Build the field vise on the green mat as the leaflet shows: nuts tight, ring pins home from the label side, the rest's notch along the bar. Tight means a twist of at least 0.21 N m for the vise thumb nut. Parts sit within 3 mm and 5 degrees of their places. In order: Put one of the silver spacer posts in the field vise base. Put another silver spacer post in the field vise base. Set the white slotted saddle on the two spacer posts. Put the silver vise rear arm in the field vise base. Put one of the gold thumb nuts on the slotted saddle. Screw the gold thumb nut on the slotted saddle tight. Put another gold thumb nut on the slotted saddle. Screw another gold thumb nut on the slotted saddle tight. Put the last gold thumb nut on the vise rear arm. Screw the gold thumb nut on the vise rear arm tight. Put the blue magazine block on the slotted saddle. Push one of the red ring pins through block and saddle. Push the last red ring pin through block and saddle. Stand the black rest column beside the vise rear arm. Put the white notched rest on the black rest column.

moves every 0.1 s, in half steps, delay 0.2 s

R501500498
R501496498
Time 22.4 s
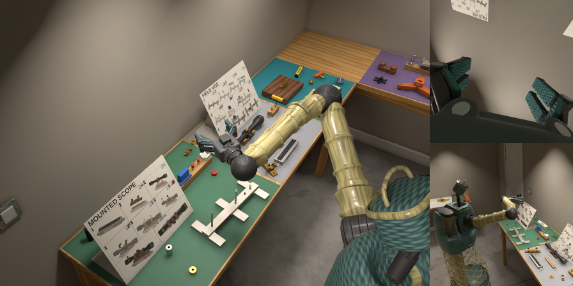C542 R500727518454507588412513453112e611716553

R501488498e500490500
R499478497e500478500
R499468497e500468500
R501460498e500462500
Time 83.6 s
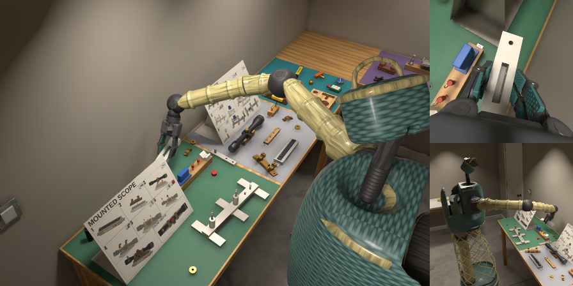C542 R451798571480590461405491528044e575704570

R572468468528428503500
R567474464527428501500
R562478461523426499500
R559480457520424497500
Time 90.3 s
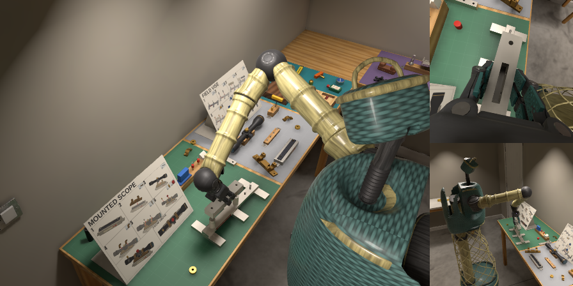C542 R513800503532585541577501436044e555681557

R505500498
R506500497
hold
R497498496
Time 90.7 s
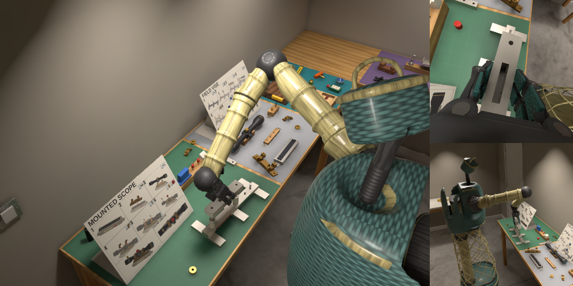C542 R514800503532585541577501436044e555681557

R495500497
R495500497
R496500500
R499500502
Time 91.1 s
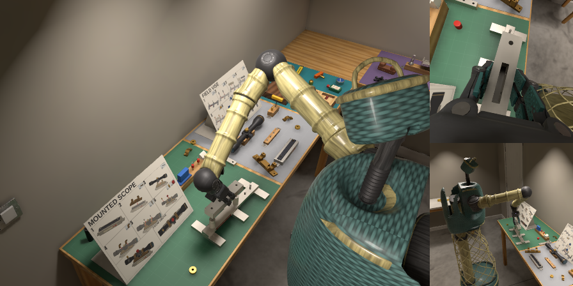C542 R513800502532585541577501436044e554681557

R503500504
R505502503
hold
R499500497
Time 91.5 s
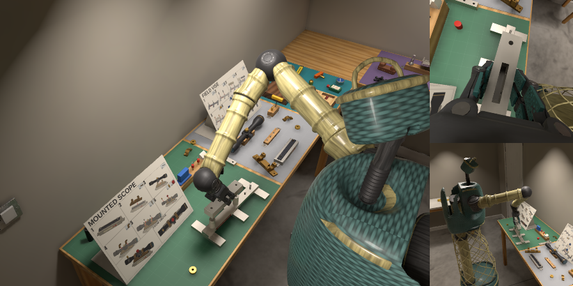C542 R513800503532585541577501436044e555681557

R498498495
R499498493
hold
R497500496
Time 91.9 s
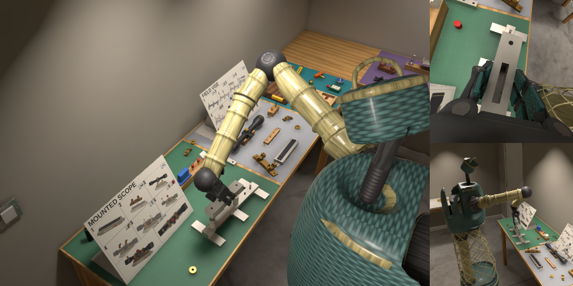C542 R514800503532585541577502436044e554681557

R496500498
hold
hold
hold
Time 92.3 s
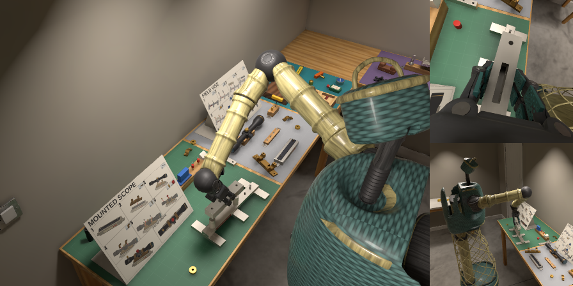C542 R514801503533585541577501436044e554682557

R498500499
R496502498
R497506501
R497508501
R498506499
R501502498
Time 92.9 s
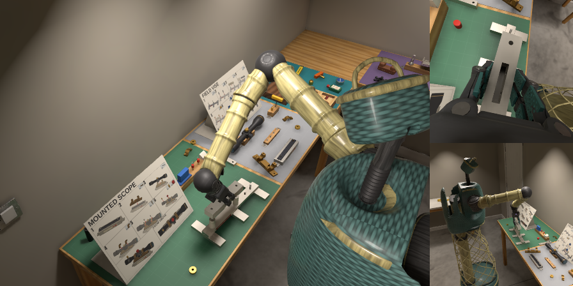C542 R513801503533585541577501436044e554682557

R504500497
R505500496
R502500496
R499500497
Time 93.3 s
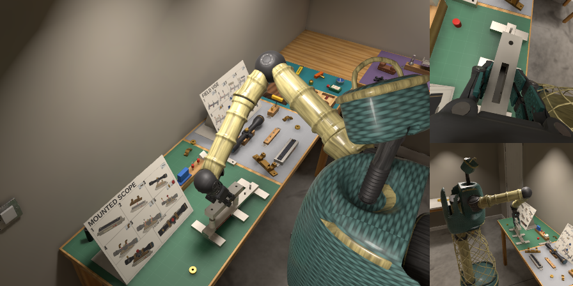C542 R514802503532585541577501436044e554683557

R496500498
R495500497
hold
R498498499
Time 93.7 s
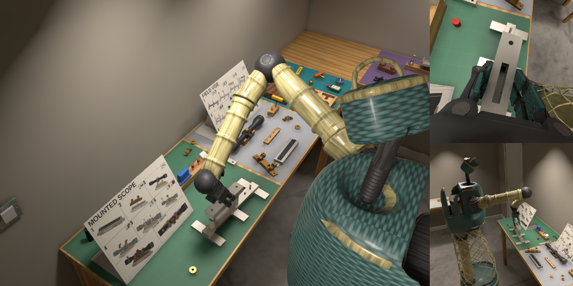C542 R514803503532585541577501436044e554683557

R500500500
R502500501
hold
R501500498
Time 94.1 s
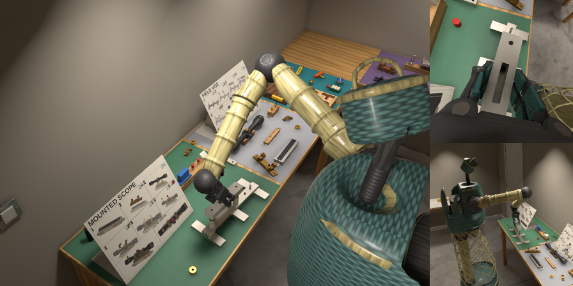C542 R513803503532585541577501436044e554683557

R500500496
R499500493
hold
R497498496
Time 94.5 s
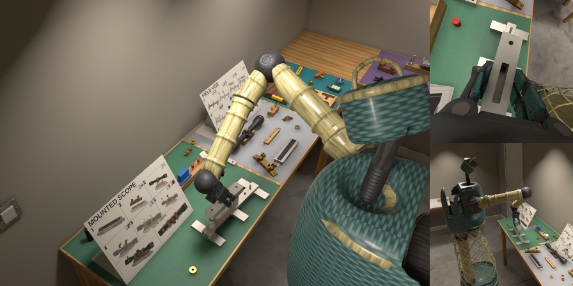C542 R514803503532585541577501436044e554683557

R498498499
hold
hold
hold
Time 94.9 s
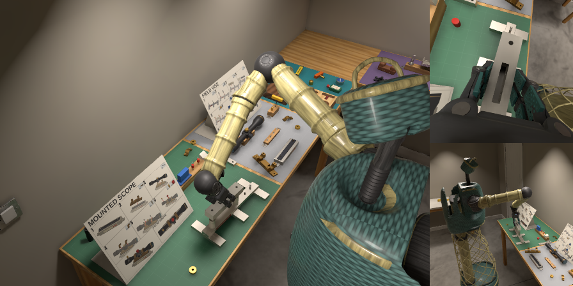C542 R514803503532585541577501436044e553683557

R498502499
R498506499
R499508497
R499508497
R499508497
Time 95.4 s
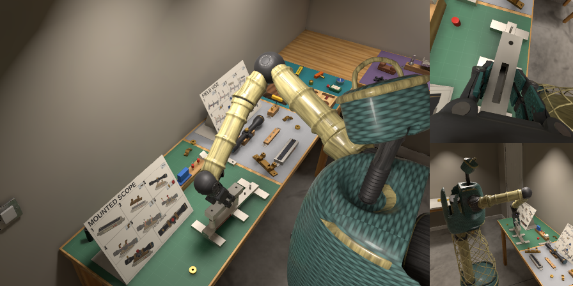C542 R513804503532585541577501436044e553683557

R499508497
R499508497
R496508498
R496508498
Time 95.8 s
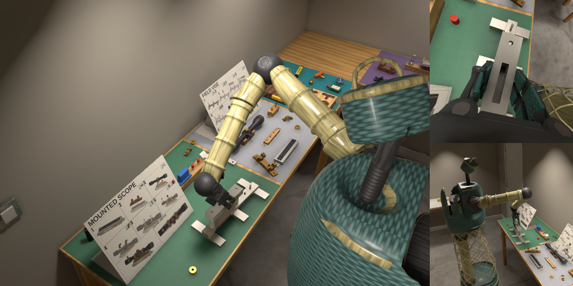C542 R514807503532585541577501436044e552685556

R499508497
R499508497
R499508497
R496508498
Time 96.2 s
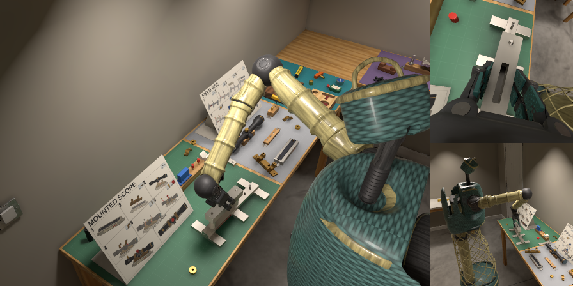C542 R514809503532585541577501436044e551686556

R496508498
hold
R499498497
hold
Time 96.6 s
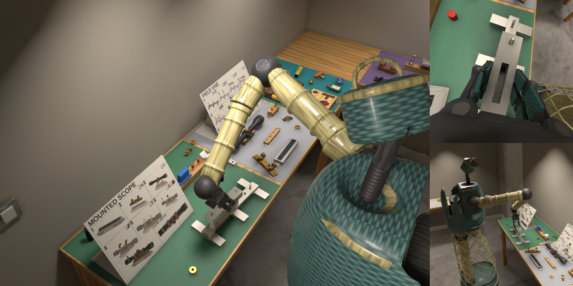C542 R513810503532585541577501436044e551687556

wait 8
R500500500500500500518
R499498497
hold
hold
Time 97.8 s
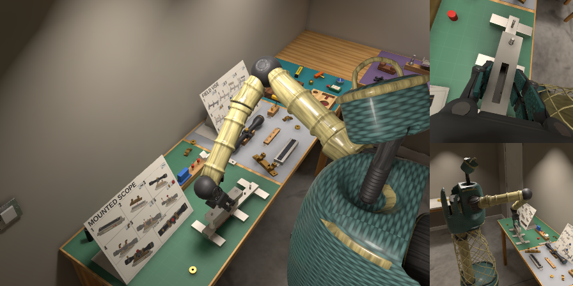C542 R513810503532585541577501436044e551687556

hold
hold
R500498500
R497482496
R493462492
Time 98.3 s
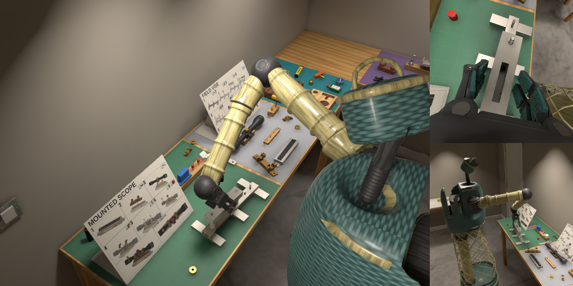C542 R513810503532585541577501436062e551687556

R491442495498498499500
R492426507496492500479
R499444540489478499500e566462529
R503476579483464498500e594484546
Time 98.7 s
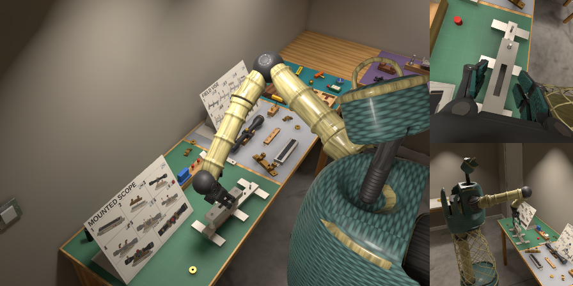C542 R512801502532586541578501437062e552682556

R507502601480456496500e609502554
R507510606480452496500
R506510603481450497500
R505508600483450498500
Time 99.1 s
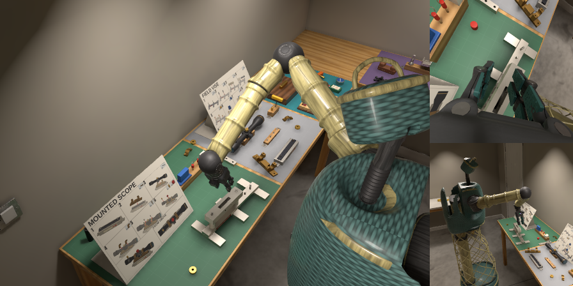C542 R513796522521591536594491466041e576678567

R506508599484450500500
R507510601486450501500e606520527
R508512604486450501500
R506512603487450502500
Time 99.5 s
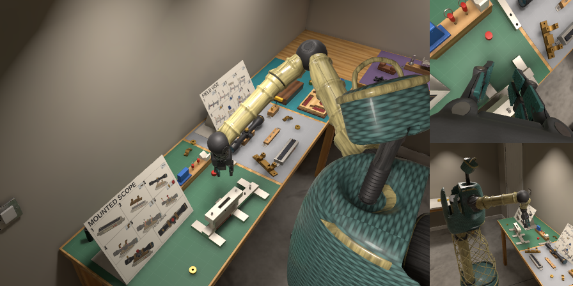C542 R514798541511595530599489499041e594679572

R504508602489448503500
R505508600492448502500
R507510601494448503500e576526507
R507512601493448505500e568530505
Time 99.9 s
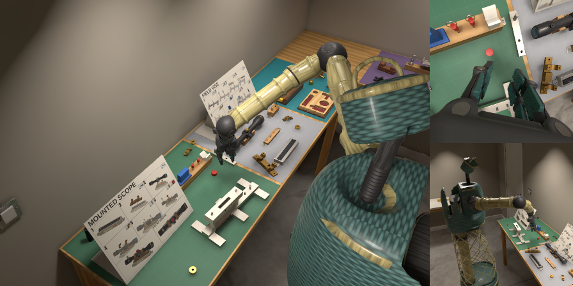C542 R515800567498597523591493542041e618684576

R506512599494450506500e555526503
R504512593496454507500e545524501
R504518568497464505500
R503526540498476504500
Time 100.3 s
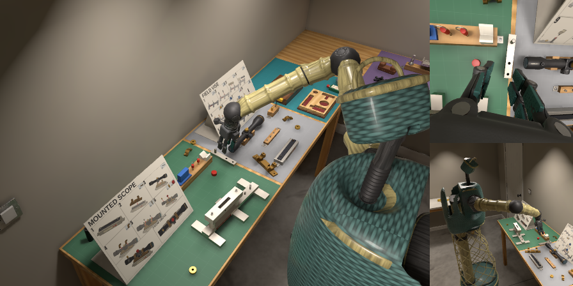C542 R516803586488598516572498569041e628688577

R502528517
R500524504
R498516499
R499512497
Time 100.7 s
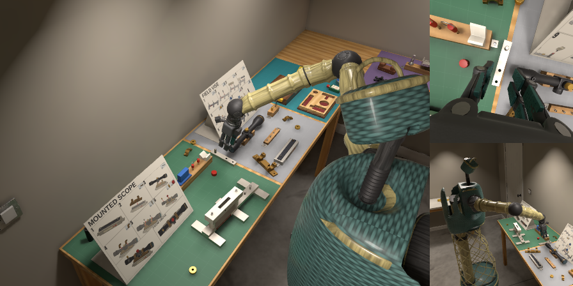C542 R517808594484598512561500579041e631692577

hold
R501502498
R499500497500498500500
hold
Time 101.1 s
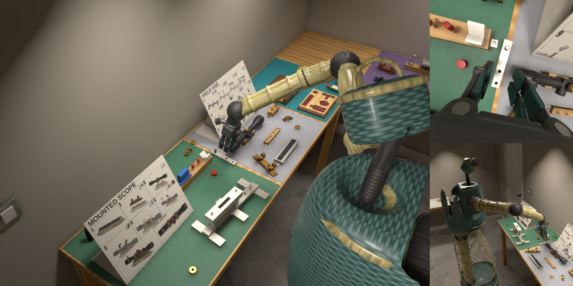C542 R517811594484598513562500579041e630693577

hold
hold
R497520501
R494542503
R490560506
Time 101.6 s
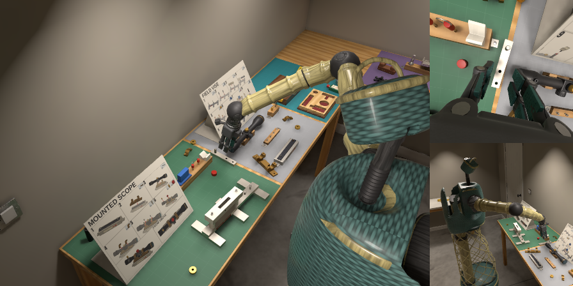C542 R517811594483598513561500579041e630693577

R490564506
R493558505
R494546503
R496532503
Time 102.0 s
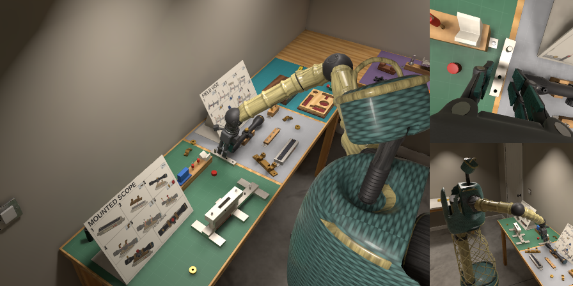C542 R515824596484598512561500579041e620697578

R497522501
R496514500
R498510499
R500504500
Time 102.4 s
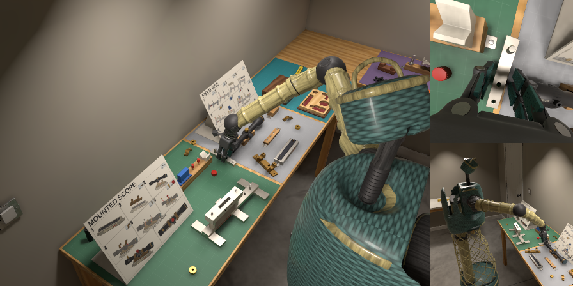C542 R514831597484598513561500579041e617699578

R500500500
hold
hold
hold
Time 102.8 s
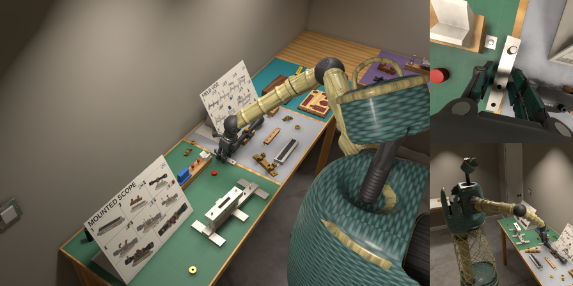C542 R514832597483598513561500579041e616700578

R501498498500502500460
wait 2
R498500499
R498488499e509500500
R498466499e516490500
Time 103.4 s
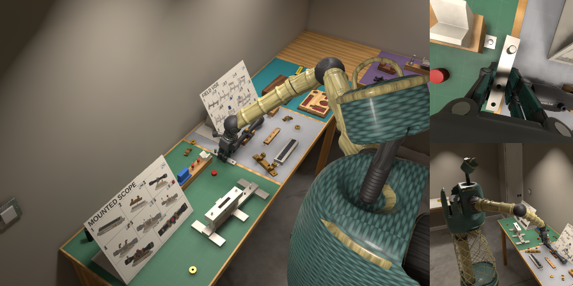C542 R514832597484598513562500579025e616700578

R502440492500504500500e530476498
R509418480498514499500e540468497
R519420460498534499500e543468496
R530440439496554498500e534474496
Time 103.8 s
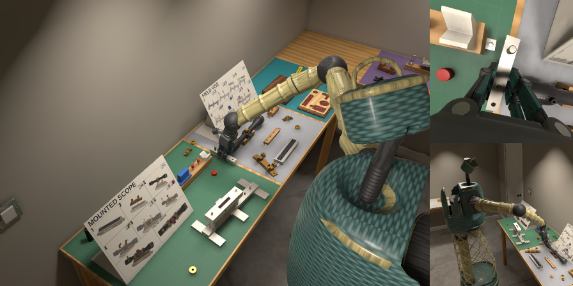C542 R514824596484598513564500577026e623696578

R538462425496566495500e527482496
R541474420493572496500e520492497
R542480418495572497500e517496498
R543482416497572496500
